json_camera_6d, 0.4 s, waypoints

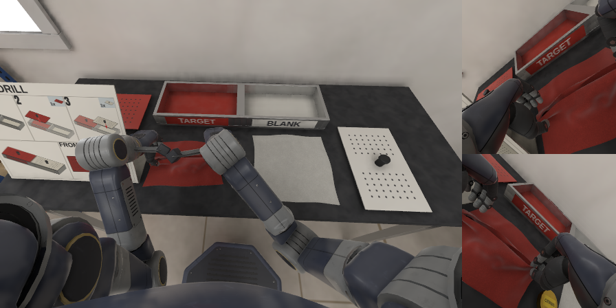R -54 -1 599, -3 48 88, -16 -87 47, 0, tips 16 31 123, 22 44 123, 4 45 125, -12 47 122, -28 49 109. L -234 5 607, 1 52 86, 1 86 -52, 36, tips 15 -21 124, 21 -72 125, 4 -72 125, -13 -73 121, -28 -75 109. Base. Head 5 57. Camera 573, 0 -54 -84
{"right": {"position": [-0.054, -0.001, 0.599], "rotation": [-0.986, 0.132, -0.100, -0.164, -0.868, 0.469], "gripper": 0.000, "thumb": [0.016, 0.031, 0.123], "index": [0.022, 0.044, 0.123], "middle": [0.004, 0.045, 0.125], "ring": [-0.012, 0.047, 0.122], "little": [-0.028, 0.049, 0.109]}, "left": {"position": [-0.234, 0.005, 0.607], "rotation": [1.000, -0.014, -0.002, 0.011, 0.857, -0.515], "gripper": 0.036, "thumb": [0.015, -0.021, 0.124], "index": [0.021, -0.072, 0.125], "middle": [0.004, -0.072, 0.125], "ring": [-0.013, -0.073, 0.121], "little": [-0.028, -0.075, 0.109]}, "base": [0.000, 0.000, 0.000], "head": [0.087, 1.002]}

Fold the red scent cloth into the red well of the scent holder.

{"right": {"position": [-0.054, -0.001, 0.599], "rotation": [-0.986, 0.132, -0.100, -0.164, -0.868, 0.469], "gripper": 0.000, "thumb": [0.017, 0.044, 0.119], "index": [0.020, 0.037, 0.120], "middle": [0.005, 0.041, 0.122], "ring": [-0.012, 0.047, 0.122], "little": [-0.028, 0.049, 0.109]}, "left": {"position": [-0.234, 0.010, 0.603], "rotation": [1.000, -0.014, -0.003, 0.010, 0.856, -0.517], "gripper": 0.036, "thumb": [0.015, -0.022, 0.124], "index": [0.021, -0.072, 0.126], "middle": [0.004, -0.071, 0.125], "ring": [-0.013, -0.073, 0.121], "little": [-0.027, -0.075, 0.109]}, "base": [0.000, 0.000, 0.000], "head": [0.087, 1.002]}
